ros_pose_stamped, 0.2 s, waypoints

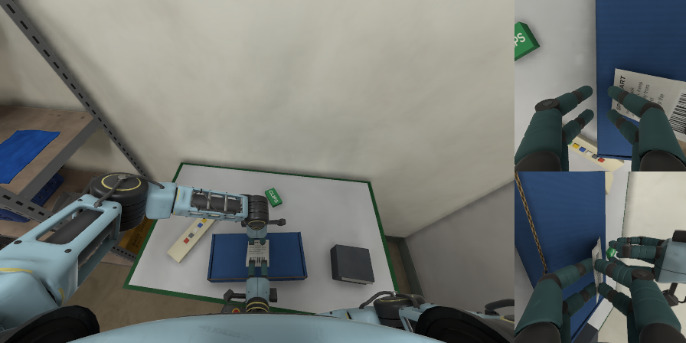R 263 -2 137, 85 -1 -53, 53 -1 85, 0, tips 19 -12 128, 19 0 125, -19 3 127, -19 -9 128. L 371 1 120, 9 0 -100, -100 -2 -9, 19, tips 19 17 131, 19 -18 131, -19 -17 131, -19 17 131. Base. Head 0 53. Camera 126 0 818, 60 0 -80, 0 -100 0
right_pose: {position: {x: 0.2628, y: -0.0020, z: 0.1369}, orientation: {x: 0.624, y: 0.613, z: 0.340, w: 0.345}}
right_gripper: {position: 0.0000}
right_thumb: {thumb_x: 0.0187, thumb_y: -0.0117, thumb_z: 0.1281}
right_index: {index_x: 0.0186, index_y: -0.0003, index_z: 0.1253}
right_middle: {middle_x: -0.0186, middle_y: 0.0028, middle_z: 0.1270}
right_ring: {ring_x: -0.0186, ring_y: -0.0087, ring_z: 0.1275}
left_pose: {position: {x: 0.3712, y: 0.0014, z: 0.1197}, orientation: {x: -0.712, y: 0.701, z: -0.035, w: 0.031}}
left_gripper: {position: 0.0185}
left_thumb: {thumb_x: 0.0186, thumb_y: 0.0172, thumb_z: 0.1309}
left_index: {index_x: 0.0186, index_y: -0.0175, index_z: 0.1313}
left_middle: {middle_x: -0.0186, middle_y: -0.0167, middle_z: 0.1311}
left_ring: {ring_x: -0.0186, ring_y: 0.0174, ring_z: 0.1314}
base: {forward: 0.0000, left: 0.0000, turn_left: 0.000}
head: {pan: 0.001, tilt: 0.929}

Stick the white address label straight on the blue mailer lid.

right_pose: {position: {x: 0.2727, y: -0.0025, z: 0.1296}, orientation: {x: 0.615, y: 0.603, z: 0.357, w: 0.361}}
right_gripper: {position: 0.0002}
right_thumb: {thumb_x: 0.0186, thumb_y: -0.0043, thumb_z: 0.1249}
right_index: {index_x: 0.0186, index_y: -0.0089, index_z: 0.1208}
right_middle: {middle_x: -0.0186, middle_y: -0.0098, middle_z: 0.1202}
right_ring: {ring_x: -0.0186, ring_y: 0.0039, ring_z: 0.1217}
left_pose: {position: {x: 0.3712, y: 0.0013, z: 0.1194}, orientation: {x: -0.712, y: 0.701, z: -0.034, w: 0.030}}
left_gripper: {position: 0.0189}
left_thumb: {thumb_x: 0.0186, thumb_y: 0.0173, thumb_z: 0.1309}
left_index: {index_x: 0.0186, index_y: -0.0174, index_z: 0.1314}
left_middle: {middle_x: -0.0186, middle_y: -0.0173, middle_z: 0.1312}
left_ring: {ring_x: -0.0186, ring_y: 0.0170, ring_z: 0.1313}
head: {pan: 0.003, tilt: 0.927}
